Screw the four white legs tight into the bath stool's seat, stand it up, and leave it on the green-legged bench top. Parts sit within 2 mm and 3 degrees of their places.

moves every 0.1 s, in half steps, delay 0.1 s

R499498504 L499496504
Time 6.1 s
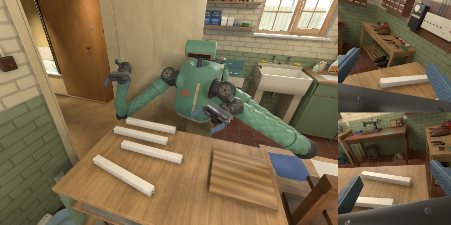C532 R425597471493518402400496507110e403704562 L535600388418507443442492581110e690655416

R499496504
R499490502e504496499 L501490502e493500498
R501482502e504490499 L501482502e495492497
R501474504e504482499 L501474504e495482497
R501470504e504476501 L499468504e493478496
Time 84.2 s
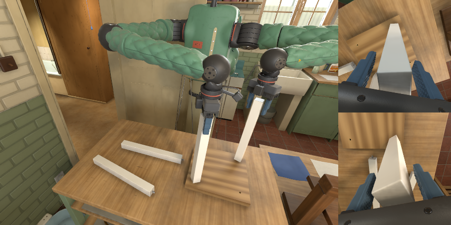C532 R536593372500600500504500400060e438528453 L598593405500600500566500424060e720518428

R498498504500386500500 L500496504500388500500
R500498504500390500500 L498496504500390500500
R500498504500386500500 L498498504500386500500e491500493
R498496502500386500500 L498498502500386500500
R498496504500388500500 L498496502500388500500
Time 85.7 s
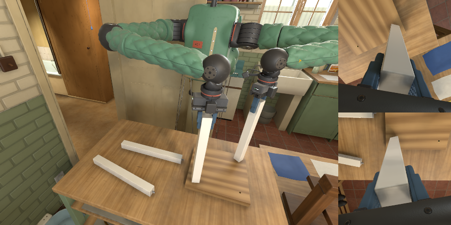C532 R536593373500600500599500486036e438528453 L598593405500600501587500550036e720519428

R498498504500612500500 L498498504498612500500e495496494
R498498504500612500500 L498498502500614500500
R498498504500614500500 L498498502500614500500
R496498502500614500500 L498498502498614500500e495498494
R498498504500612500500 L498498502498610500500
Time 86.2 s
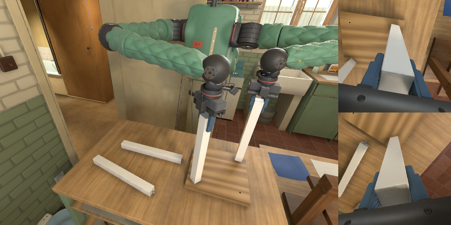C532 R536593372500600500540500408036e438528453 L598593405501600501588500453036e720519428

R498498504500614500500 L498498502498614500500
R498498504500612500500 L498498502498612502500e498500498
R498498502500614500500 L498498502498614502500
R498498502500612500500 L496498504498612500500
R498498504500614500500e513500493 L496498504500614502500e498500496
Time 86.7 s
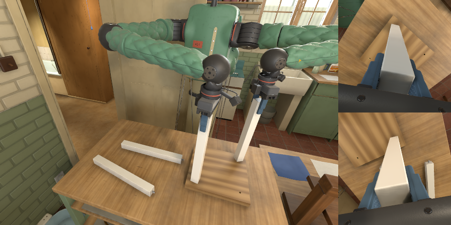C532 R536593372500600500444500417036e438528453 L599593405501600500507500400036e720518428

R498498504500614500500 L496498502500614502500
R498498504500612500500 L498498504500612502500
R498498504500614500500 L498498504500614502500e498500498
R498498504500612500500 L498498504500612502500
R498498504500610500500 L496498504500612500500
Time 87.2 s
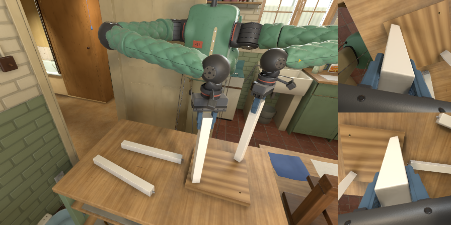C532 R536594372500600500400500495036e438527454 L599594405501600500425500434036e720518428

R498498504500614500500 L496498504500614500500e495500494
R498498504500614500500 L498498502500614502500
R498498504500612500500e515502490 L498498504500612502500
R498498504500604500500 L498498504500602500500
R498498504500586500500 L496498504500586500500
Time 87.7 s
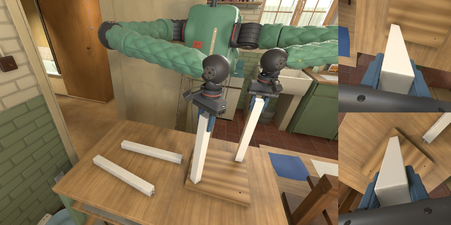C532 R536594372500600500451500587036e438526454 L598594405500600499407500538036e721518429

R498498504500548500500 L498498502500548500500
hold
L498498504500502500500
hold
R498498502500498500524 L498498504500498500524
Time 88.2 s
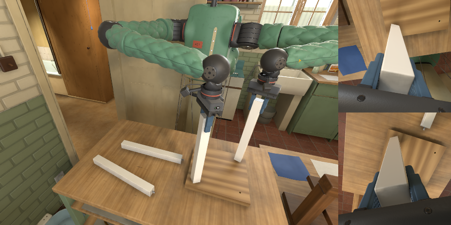C532 R536594372500600500479500598036e438526453 L598594405500600500423500564036e721519428

R498498502500490500500 L498498502500490500500e493492493
R498498504500476500500 L498498502500476500500
R500496504500450500500 L498496504500450500500
R500498504500426500500 L499496506500426500500
R500496504498404500500 L498496504500404500500e493498493
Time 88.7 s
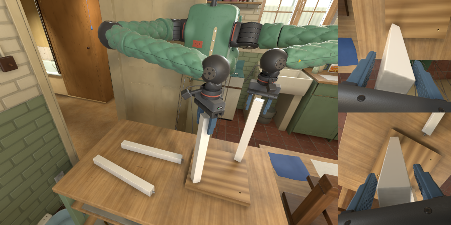C532 R536594372500600500454500589060e438526453 L598594405500600500409500542060e720518428

R498496504498394500500 L500496502500394500500
R498496504500388500500 L498496502500388500500
R498496504500386500500 L498498504500386500500e493498493
R500496502500386500500 L498498504500386500500
R498496502500386500500 L498496504500386500500
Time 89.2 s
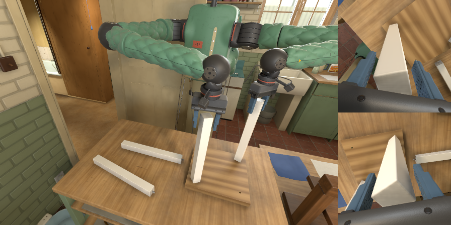C532 R536594373500600500401500513060e438527453 L598594405500600500414500448060e720518428

R498496504500388500500e511506493 L498496504500388500500e493498493
R498498504500386498500 L500496504500386500500
R498496504500386498500 L498496504500386500500
R498498504500388500500 L498498504500388500500e491498491
R498496502500388500500 L498498502500388500500
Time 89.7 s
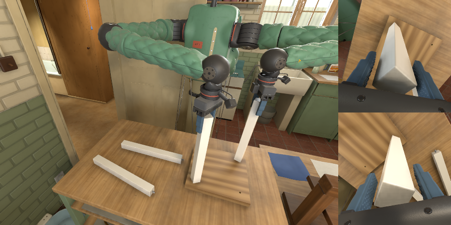C532 R536594373500600500437501423060e438528454 L598594406500600500498500400060e721519428

R500498502500386500500 L498496502500386500500
R500498504500386500500 L500498504500386500500e495500494
R498496504500390500500 L498496504500390500500
R498496504500388500500 L498496504500388500500
R498496504500388498500 L498498504500388500500e491498493
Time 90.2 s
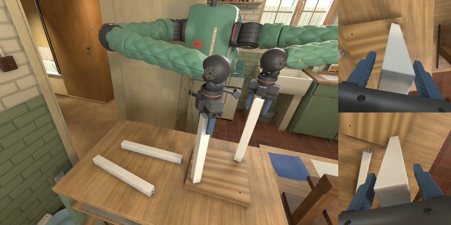C532 R536594372500600501533501406060e438528453 L598594405500600500584500446060e720518428

R498496504500388498500e511506493 L498498504500388500500
R498498504500386500500 L498496504500386500500
R498496502498386500500 L498496504500386500500
R500498504500394500500 L500498504500394500500
R498496504500404500500 L498496502500404500500e497500494
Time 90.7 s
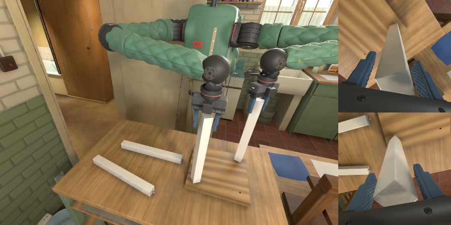C532 R536594372500600500597500477060e438528453 L598594405500600500591500542060e720519428

R498496504500426500460 L498496504500426500460
R498498502500460500460 L498496504500460500460
R498498504500486500460 L498498504500486500460
R498496504500500500460 L498498504500500500461
R498496504500520500463 L498498504500520500500
